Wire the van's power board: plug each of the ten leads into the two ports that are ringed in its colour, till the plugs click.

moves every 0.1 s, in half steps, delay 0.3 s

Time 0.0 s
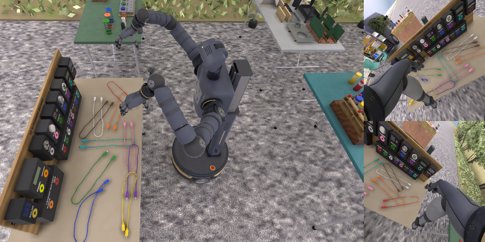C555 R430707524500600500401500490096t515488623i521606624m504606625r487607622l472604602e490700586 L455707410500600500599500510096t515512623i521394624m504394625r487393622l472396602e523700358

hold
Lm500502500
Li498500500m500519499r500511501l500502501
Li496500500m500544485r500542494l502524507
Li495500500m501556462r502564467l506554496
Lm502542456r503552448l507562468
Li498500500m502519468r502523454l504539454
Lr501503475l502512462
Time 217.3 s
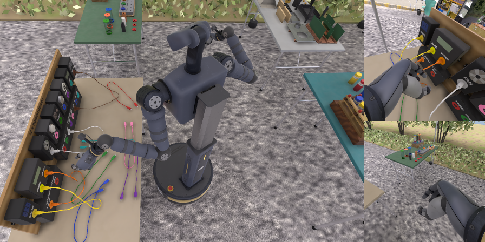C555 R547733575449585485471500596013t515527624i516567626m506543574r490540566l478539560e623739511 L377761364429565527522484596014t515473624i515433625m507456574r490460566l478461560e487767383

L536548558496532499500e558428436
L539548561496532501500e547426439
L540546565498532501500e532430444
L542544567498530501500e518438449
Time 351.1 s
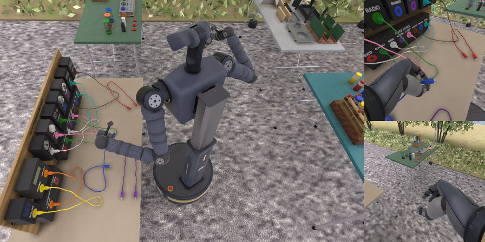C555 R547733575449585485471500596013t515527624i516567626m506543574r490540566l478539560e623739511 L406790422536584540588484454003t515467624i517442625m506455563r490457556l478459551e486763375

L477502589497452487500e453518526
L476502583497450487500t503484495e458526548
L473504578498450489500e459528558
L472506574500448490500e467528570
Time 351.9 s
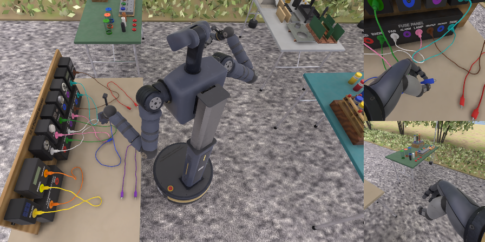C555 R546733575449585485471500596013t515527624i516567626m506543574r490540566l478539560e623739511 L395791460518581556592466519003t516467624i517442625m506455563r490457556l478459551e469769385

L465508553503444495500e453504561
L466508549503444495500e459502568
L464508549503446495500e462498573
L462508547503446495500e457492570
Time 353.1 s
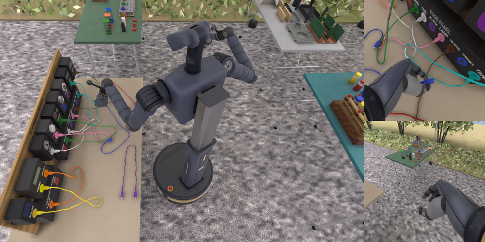C555 R546733575449585485471500596013t515527624i516567626m506543574r490540566l478539560e623739511 L367796490457576549513452587003t516467624i517442625m506455563r490457556l478459551e442767428

L430508502508466502500
L437506497506478501500
L448504494t501484495
L466502496
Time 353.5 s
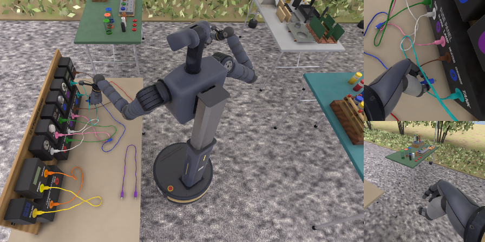C555 R546733575449585485471500596013t515527624i516567626m506543574r490540566l478539560e623739511 L354798492444574538485446583003t516467624i517442625m506455563r490457556l478459551e435760443

L482502496
L492500498
hold
hold
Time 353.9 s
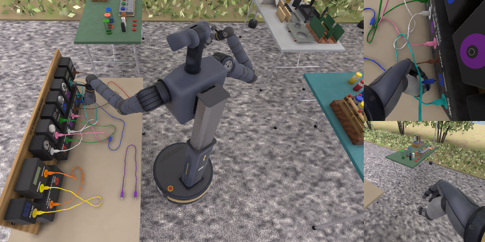C555 R546733575449585485471500596013t515527624i516567626m506543574r490540566l478539560e623739511 L343799491440573534477444580003t515467624i517442625m506455563r490457556l478459551e428753447

hold
hold
hold
hold
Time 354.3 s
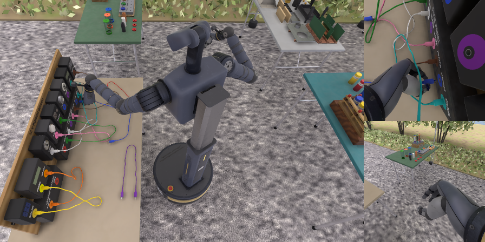C555 R546733575449585485471500596013t515527624i516567626m506543574r490540566l478539560e623739511 L342799491440572534477444580003t515467624i517442625m506455563r490457556l478459551e428753447

L498500501501496496500
L495502503502494492500
L493500503500496492500
L492500500
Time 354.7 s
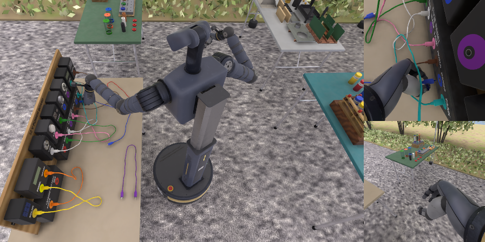C555 R546733575449585485471500596013t515527624i516567626m506543574r490540566l478539560e623739511 L342799491440573534477444580003t515467624i517442625m506455563r490457556l478459551e428753447

L490500500500500500500
L488500499
L486498499
L488498497
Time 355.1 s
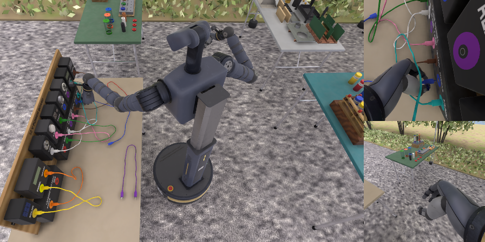C555 R546733575449585485471500596013t515527624i516567626m506543574r490540566l478539560e623739511 L341800492442575532473445579003t515467624i517442625m506455563r490457556l478459551e425750450

L492500498500498502500
L492500500499496506500
L494500501498494510500
L494500501497492514500
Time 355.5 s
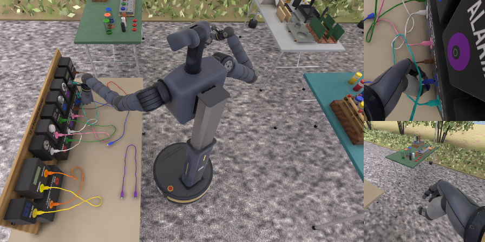C555 R547733575449585485471500596013t515527624i516567626m506543574r490540566l478539560e623739511 L339799491442575532473445579003t514466624i517442625m506455563r490457556l478459551e424748450

L494500501494490515500
L496500501495490513500
L494498501498494510500
R498500500
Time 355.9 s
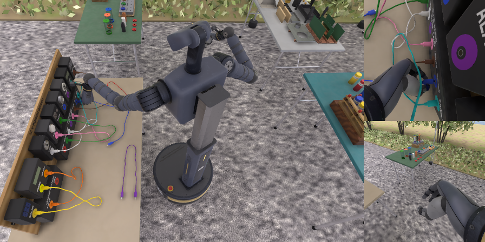C555 R547733575449585485471500596013t515527624i516567626m506543574r490540566l478539560e623739511 L339799491436571528473445579003t513466624i517442625m506455563r490457556l478459551e425749451

hold
hold
L492500498500498500500t504478491i503523490
L492500500500496498500t505476491i504525489
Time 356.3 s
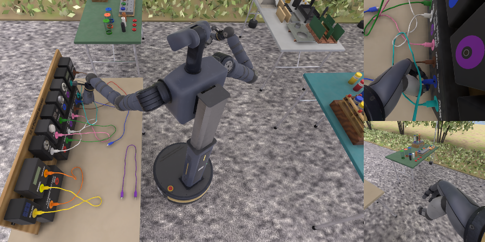C555 R547733575449585485471500596013t515527624i516567626m506543574r490540566l478539560e623739511 L338799491431568524473445579003t513466624i517442625m506455563r490457556l478459551e426749451

L487498501t505475490
L483496502
L479496501i505526488
L477494503e490480514
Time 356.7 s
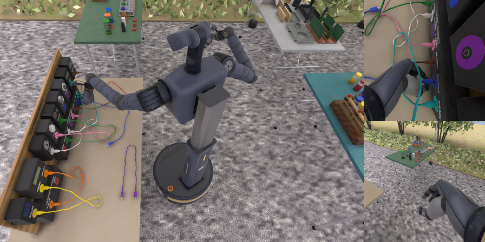C555 R547733575449585485471500596013t515527624i516567626m506543574r490540566l478539560e623739511 L338800491432569523471445578002t512465624i516442625m506455563r490457556l478459551e425748452

L473492502e488478516
L469492503e484474515
L465492502e481470512
L460490503e478468513
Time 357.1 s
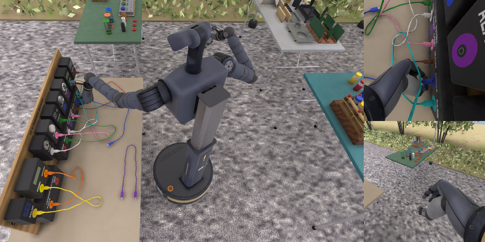C555 R547733575449585485471500596013t515527624i516567626m506543574r490540566l478539560e623739511 L337799492432570523470446578001t511464623i515440626m506455562r490457556l478459551e424746454

hold
L470494503
hold
hold
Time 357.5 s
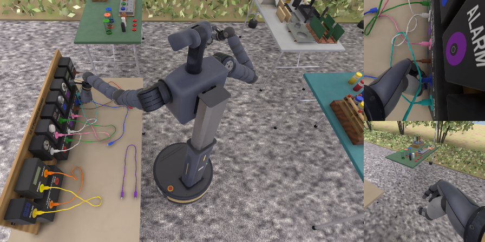C555 R547733574449585485471500596013t515527624i516567626m506543574r490540566l478539560e623739511 L335799492433571522469446578000t511459622i515436626m506455562r490457556l478459551e422742456

hold
L480498499501502504500
L489502495501500502500t507483493
L495504495500500500500t505490496i504524491m500500502r500501502l500500501
L497504493t504503500i501509497m500501507r500501503l501502505
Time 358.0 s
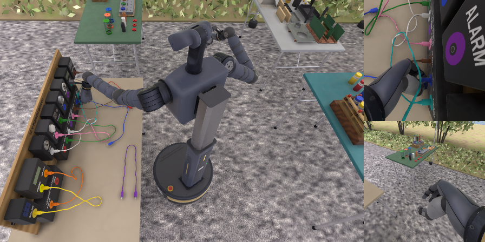C555 R547733574449585485471500596013t515527624i516567626m506543574r490540566l478539560e623739511 L335799492433571522469446578000t511459622i515436626m506455562r490457556l478459551e422741457

L499504496t503511502i500497499m500503508r500502508
Lt504511502i500494500m500501509r500501505l501502506
Lt504510502i500493500
Lt501505501i499496500m500499504r500500502l500500503
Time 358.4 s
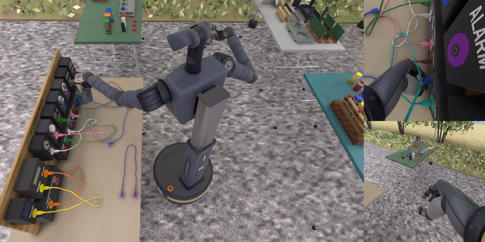C555 R547733575449585485471500596013t515527624i516567626m506543574r490540566l478539560e623739511 L336799492433571522469446578001t512463623i515439626m506456565r490458558l478459553e423744456

Lt500501500i500499500
L502500499t499499500i500501500r500500502
L510498500i500501500r500500502
L522496501
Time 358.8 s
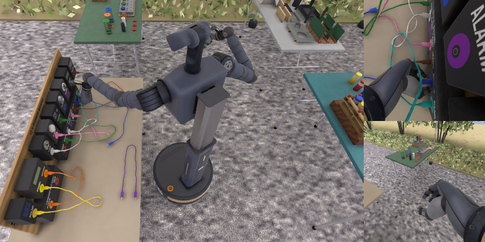C555 R546733575449585485471500596013t515527624i516567626m506543574r490540566l478539560e623739511 L335800491433571522469446578015t516474625i515432625m506457574r490459563l479461559e424744455

L549492501498508500500r500501501
L574488501496518499500
L586484500492532498500
L583480495490542498500
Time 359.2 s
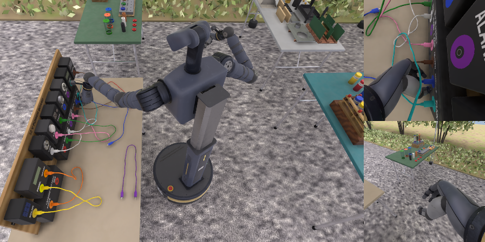C555 R546733575449585485471500596013t515527624i516567626m506543574r490540566l478539560e623739511 L338799491433571523469446578014t515474625i515433625m507457574r490459566l479461560e426746455

L576478493488550497500
L566478491488552499500
L556478489488554499500e526534434
L550478487487554501500e513526429
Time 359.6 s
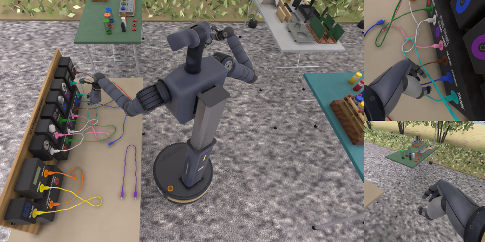C555 R547733575449585485471500596013t515527624i516567626m506543574r490540566l478539560e623739511 L355796492440573533486450586014t515474625i515433625m507457574r490460566l479461560e440760447

L544476486489556504500e493518416
L541476485489556504500e483510414
L537476482489556504500e489506425
L533474483489554504500e499504436
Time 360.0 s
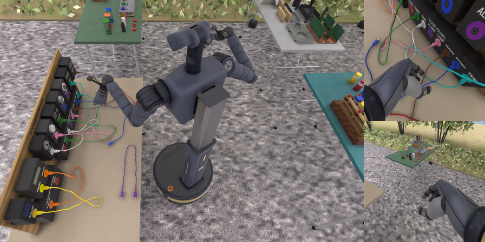C555 R547733575449585485471500596013t515527624i516567626m506543574r490540566l478539560e623739511 L368791490455576547521458588014t515474625i515433625m507457574r490460566l479461560e446767434

L529472482490554506500
L527472482490554506500
L524472479492556508500
L522470478492556508500
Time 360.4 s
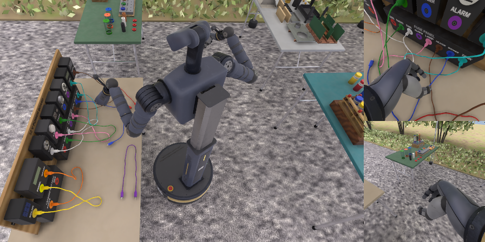C555 R546733575449585485471500596013t515527624i516567626m506543574r490540566l478539560e623739511 L377786487474580555556466576014t515474625i515433625m507457574r490460566l479461560e444769418

L520468478494554509500e472478426
L518466477494554509500
L516464475496556509500
L514462475497556512500
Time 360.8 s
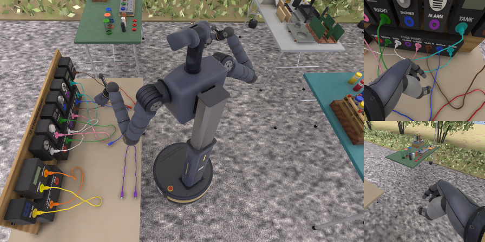C555 R546733575449585485471500596013t515527624i516567626m506543574r490540566l478539560e623739511 L383779483492583556584475549014t515474625i515433625m507457574r490460566l479461560e441767403

L512462474497554512500
L513460472499554512500
L511456472502554511500
L509452469504554511500
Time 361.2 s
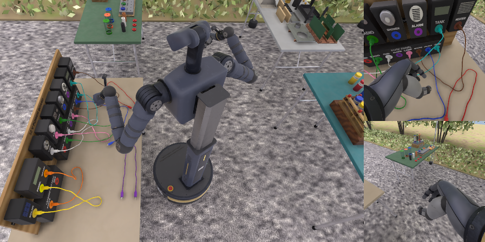C555 R546733575449585485471500596013t515527624i516567626m506543574r490540566l478539560e623739511 L387772478508585552598483512014t515474625i515433625m507457574r490460566l479461560e436761387

L506448466505554512500
L503442462506552510500
L500430457507538506500
L497418452507522504500
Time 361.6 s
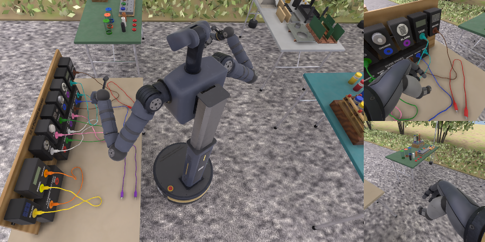C555 R546733575449585485471500596013t515527624i516567626m506543574r490540566l478539560e623739511 L390764473519586547597491478014t515474625i515433625m507457574r490460566l479461560e431750372

L495418453506510501500
L493426459
L492442471
L492460482
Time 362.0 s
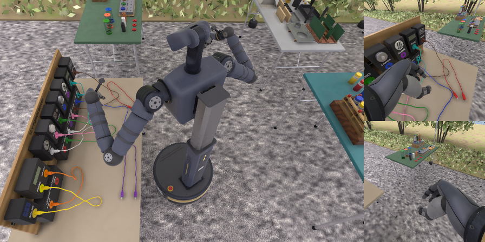C555 R546733575449585485471500596013t515527624i516567626m506543574r490540566l478539560e623739511 L391748463528585544585499447014t515474625i515433625m507457574r490460566l479461560e430740362

L494476492
L497488497500502500500
hold
hold
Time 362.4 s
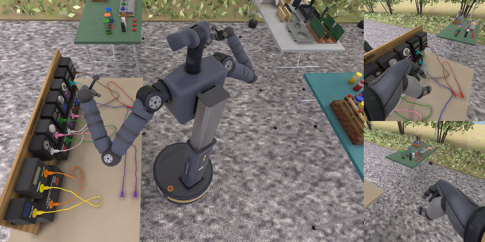C555 R547733575449585485471500596013t515527624i516567626m506543574r490540566l478539560e623739511 L389735456529585545584500446014t515474625i515433625m507457574r490460566l479461560e429737361

hold
L498500500 B500500502
B500500506
B500500512
B500500519
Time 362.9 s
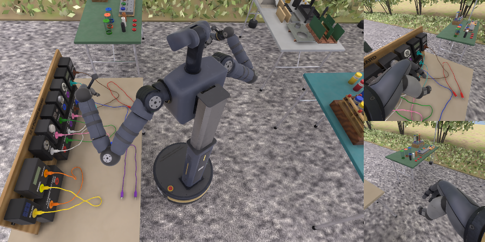C555 R547733575449585485471500596013t515527624i516567626m506543574r490540566l478539560e623739511 L389733456529585544584500445014t515474625i515433625m507457574r490460566l479461560e428737361

B500500525
R498500500 L500500498 B500500531
B500500536
B500500542
